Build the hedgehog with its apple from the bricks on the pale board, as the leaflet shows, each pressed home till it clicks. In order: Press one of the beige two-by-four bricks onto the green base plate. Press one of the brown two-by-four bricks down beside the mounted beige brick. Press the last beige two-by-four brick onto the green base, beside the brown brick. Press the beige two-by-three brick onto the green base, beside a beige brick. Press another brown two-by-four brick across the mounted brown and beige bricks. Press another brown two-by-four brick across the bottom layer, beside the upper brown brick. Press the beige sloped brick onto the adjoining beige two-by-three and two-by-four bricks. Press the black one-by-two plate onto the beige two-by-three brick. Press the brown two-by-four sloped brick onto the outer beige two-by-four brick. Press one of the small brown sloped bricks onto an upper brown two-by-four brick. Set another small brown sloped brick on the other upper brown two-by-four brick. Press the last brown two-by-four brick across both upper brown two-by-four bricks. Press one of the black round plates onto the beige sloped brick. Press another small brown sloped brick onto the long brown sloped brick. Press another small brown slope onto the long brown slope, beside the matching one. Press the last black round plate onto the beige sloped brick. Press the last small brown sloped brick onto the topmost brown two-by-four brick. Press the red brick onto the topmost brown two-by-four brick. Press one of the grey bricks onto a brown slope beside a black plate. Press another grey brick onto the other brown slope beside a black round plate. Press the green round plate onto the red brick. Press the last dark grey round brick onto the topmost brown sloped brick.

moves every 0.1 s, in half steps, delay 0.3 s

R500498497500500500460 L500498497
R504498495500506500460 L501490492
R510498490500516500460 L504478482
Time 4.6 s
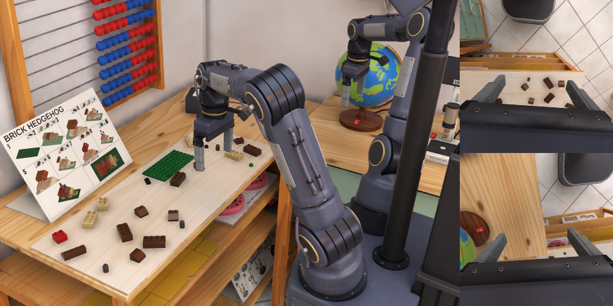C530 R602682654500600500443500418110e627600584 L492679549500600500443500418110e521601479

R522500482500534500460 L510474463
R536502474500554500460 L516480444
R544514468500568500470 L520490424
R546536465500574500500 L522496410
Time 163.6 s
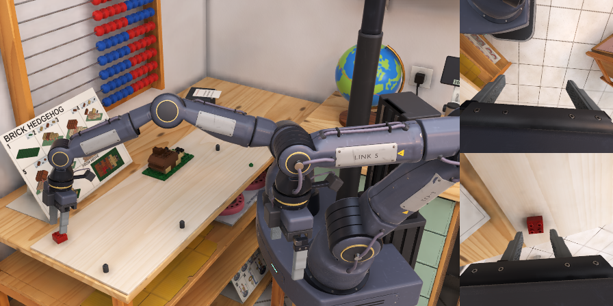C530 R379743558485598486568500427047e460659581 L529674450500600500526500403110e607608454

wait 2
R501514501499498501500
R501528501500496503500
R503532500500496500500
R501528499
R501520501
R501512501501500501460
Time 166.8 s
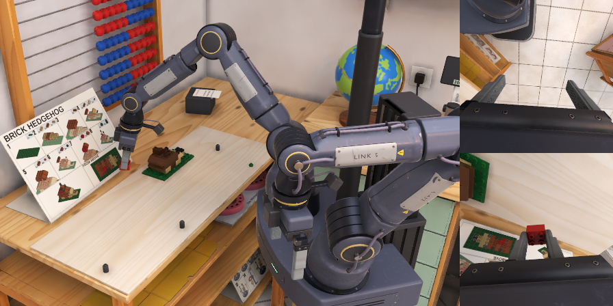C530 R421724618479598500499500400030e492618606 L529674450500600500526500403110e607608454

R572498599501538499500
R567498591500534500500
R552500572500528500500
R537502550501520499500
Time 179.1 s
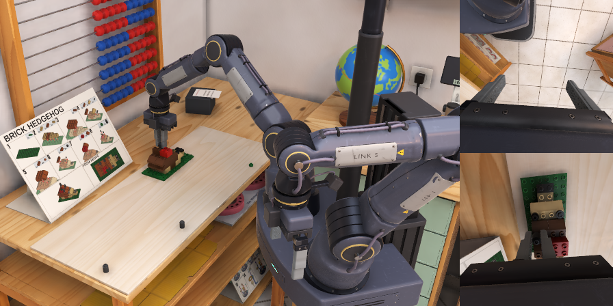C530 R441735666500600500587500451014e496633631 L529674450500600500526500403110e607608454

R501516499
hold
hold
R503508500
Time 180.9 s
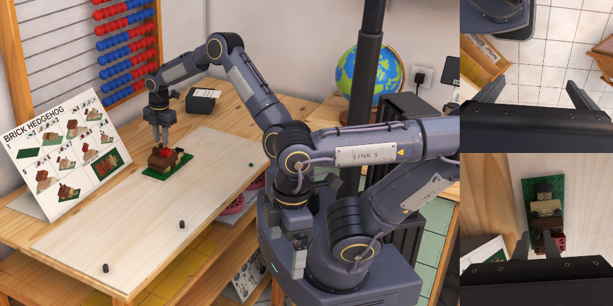C530 R442731666500600500586500449024e498631629 L529674451500600500526500403110e607608454

R531498388500554500500e519452457
R533496381500558500500
R533498381499558499500
R533498381497558500500
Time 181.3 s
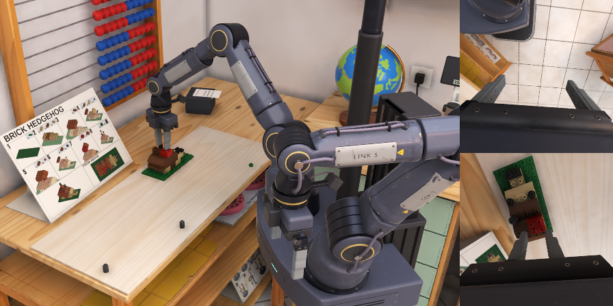C530 R446728651500600500570500429031e501621622 L529674451500600500526500403110e607608454

R534498382499560501500
R533498381500560500500
R533498383499558499500
R533500381499560499500
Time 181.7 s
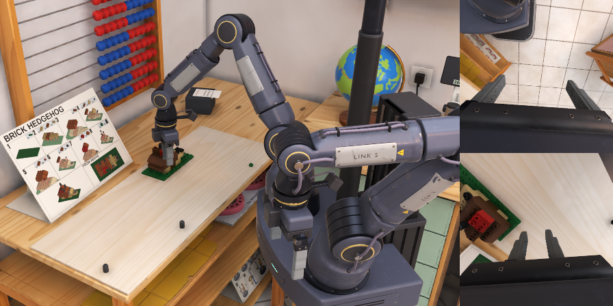C530 R452728625500600500534500406031e505612612 L529674450500600500526500403110e607608454

R531502385500558500500
R531514390500554500500
R529530403497548500500
R520552428497538500500
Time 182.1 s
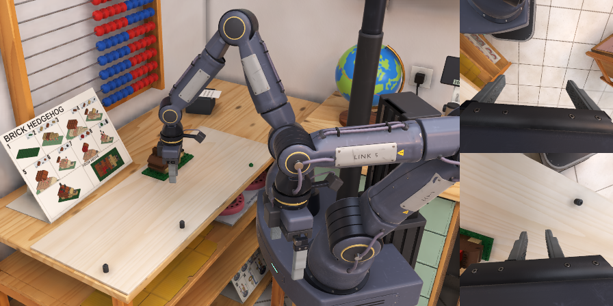C530 R459728599500600500490500400031e507607602 L529674450500600500526500403110e607608454

R514564454499526499500
R508554476500512500500
R503534492499504501500
R503516500
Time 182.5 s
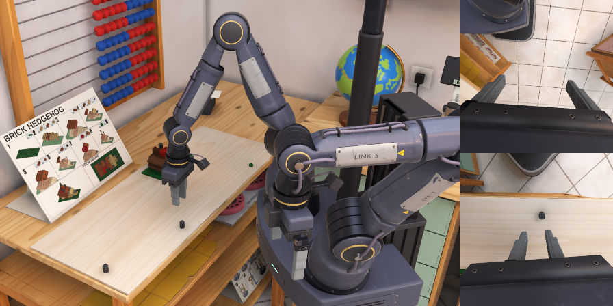C530 R465735578500600500456500410031e500607591 L529674450500600500526500403110e607608454

hold
hold
hold
R500512500
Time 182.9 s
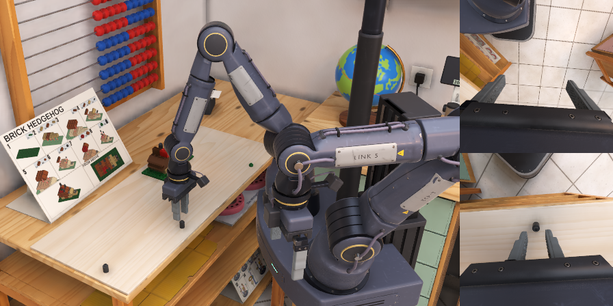C530 R466743575500600500451500413031e492612586 L529674450500600500526500403110e607608454

R501528499
R501532499
R500528500
R501520501
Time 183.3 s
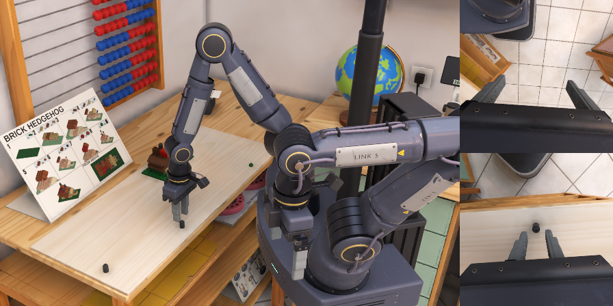C530 R466745575500600500451500413031e491612586 L529674450500600500526500403110e607608454

R501512501500500500469
R501506501
hold
hold
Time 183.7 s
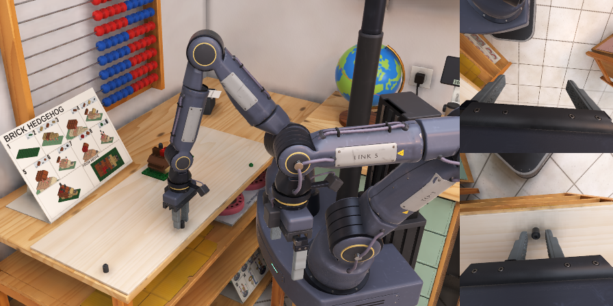C530 R466751575500600500451500413031e485617583 L529674450500600500526500403110e607608454

hold
hold
R503496500
R503482500
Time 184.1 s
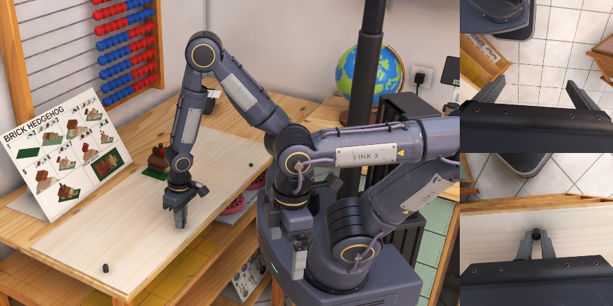C530 R466752575500600500451500413014e484617583 L529674450500600500526500403110e607608454

R500462503
R500434514500506500500
R498412530500516500500
R494404558500530500500
R489412585501544499500
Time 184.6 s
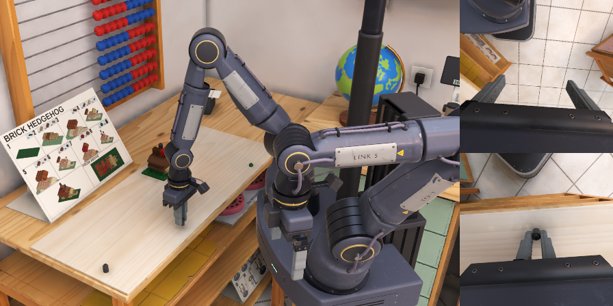C530 R466747575500600500451500413014e488614585 L529674450500600500526500403110e607608454

R483440607501556499500
R481468623500564500500
R481488628500566500500
R480496627500566500500
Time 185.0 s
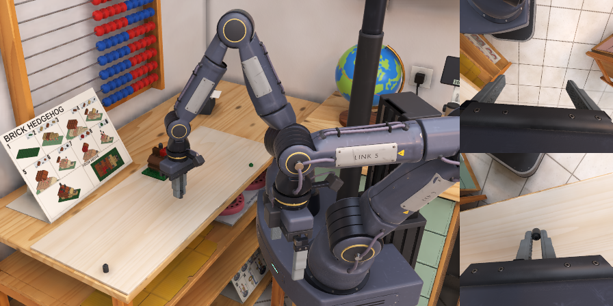C530 R464728587500600500434500425014e507604595 L529674450500600500526500403110e607608454

R481500625501566499500e475520526
R481500628503566500500
R483500630501566501500
R483500624501566501500
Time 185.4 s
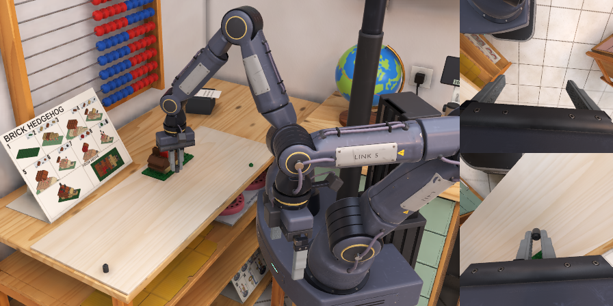C530 R459724614500600499406500465014e508606600 L529674450500600500526500403110e607608454

R483498618500562500500
R485498606500554500500
R488500580501542501500
R493504556501530501500
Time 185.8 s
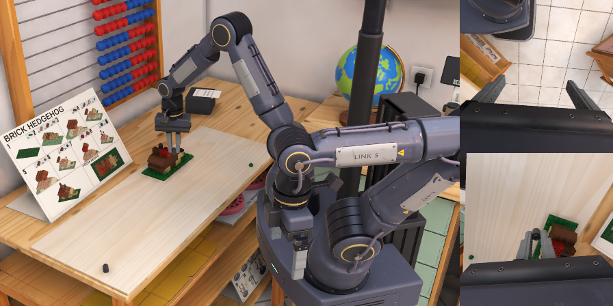C530 R455724642500600500401500516014e500612607 L529674450500600500526500403110e607608454

R498510527503514500500
R500516508
R501512501501500501500
hold
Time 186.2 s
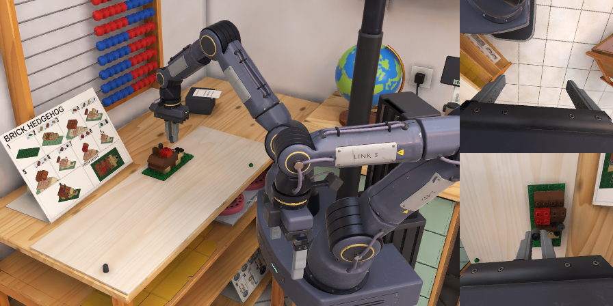C530 R452725660500600499412500547014e494620612 L529674451500600500526500403110e607608454

R501498499500500500500
hold
hold
R501514499
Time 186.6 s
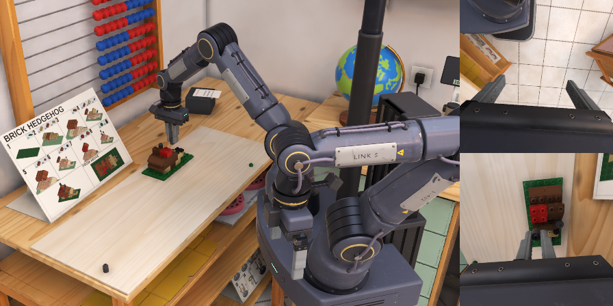C530 R452727661500600500413500549014e492622613 L529674451500600500526500403110e607608454

R500530497
R500530497
R501520499
R502512496
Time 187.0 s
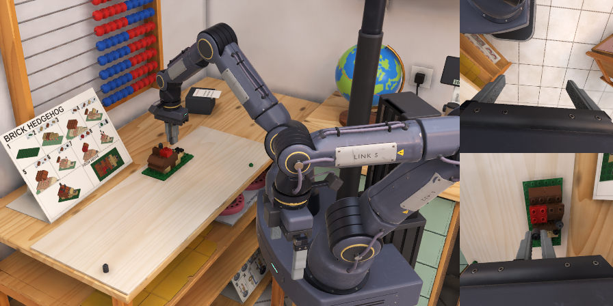C530 R452728661500600500413500549014e492622613 L529674450500600500526500403110e607608454

R499506493
R500504494
R501506499
R501506499
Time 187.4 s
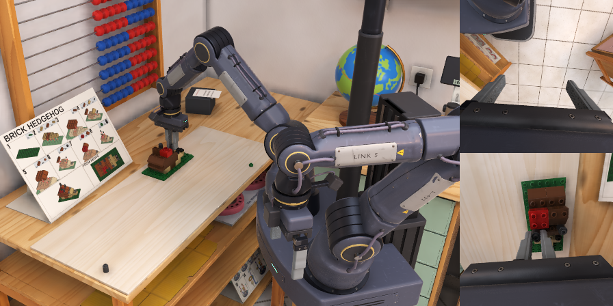C530 R452734661500600500413500549014e490625614 L529674451500600500526500403110e607608454

R501506499
R501512499
R501516499
hold
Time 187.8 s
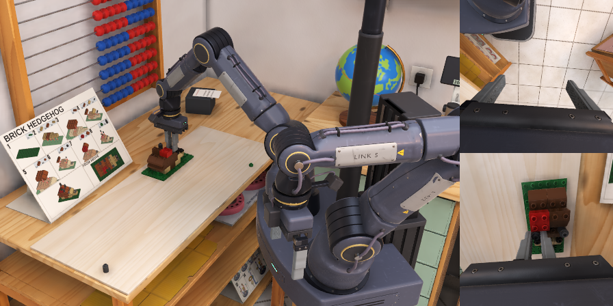C530 R451735660500600500413500549014e489625614 L529674450500600500526500403110e607608454

hold
hold
R501504499
R501500499500500500510
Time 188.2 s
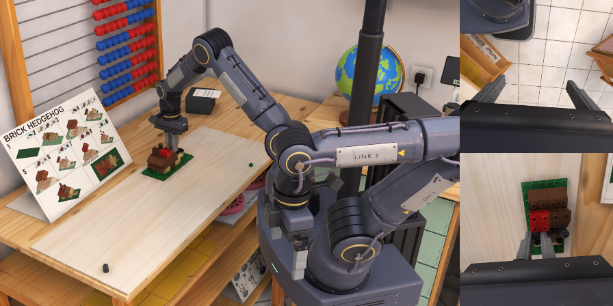C530 R452736660500600500413500549014e489626614 L529674450500600500526500403110e607608454

R501498499
hold
hold
R503496500
R503482500
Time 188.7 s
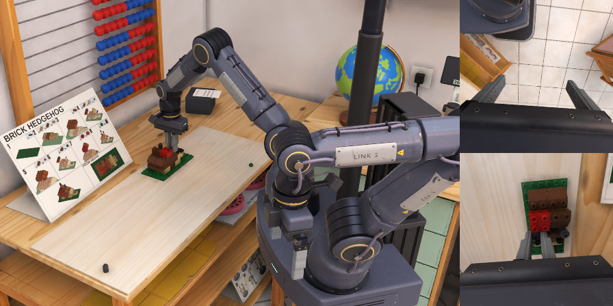C530 R451736660500600500413500549021e489625614 L529674451500600500526500403110e607608454

R503466500
R513462499
R528468501500500500496
R555480503
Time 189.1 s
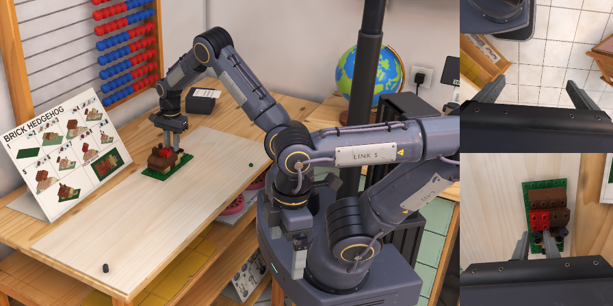C530 R452733660500600500413500549024e489625614 L529674451500600500526500403110e607608454

R582492505
R606498507
R619498509
R627498509
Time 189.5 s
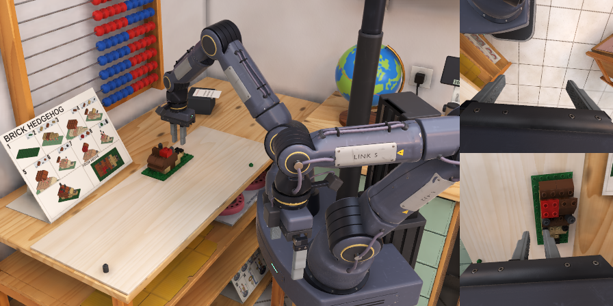C530 R460728661500600500413500549020e495619613 L529674450500600500526500403110e607608454

R626498507
R624498506
R626502507499500499500
R616514509
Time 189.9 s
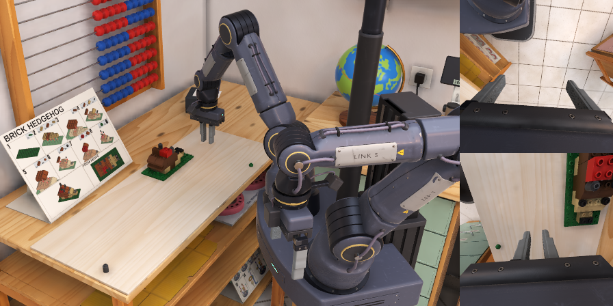C530 R486728663500600500413499549020e507612614 L529674451500600500526500403110e607608454

R603530507
R579550505
R555564503
R528556501
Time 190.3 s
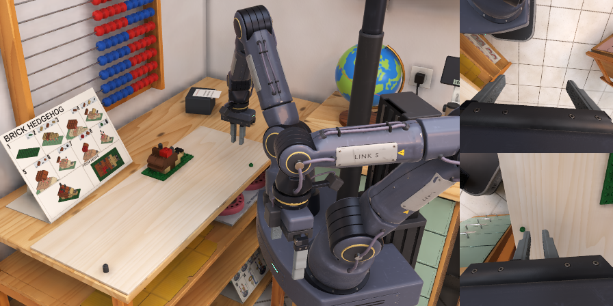C530 R511730665500600500413500549020e516609616 L529674450500600500526500403110e607608454

R510538499
R501516499
hold
hold
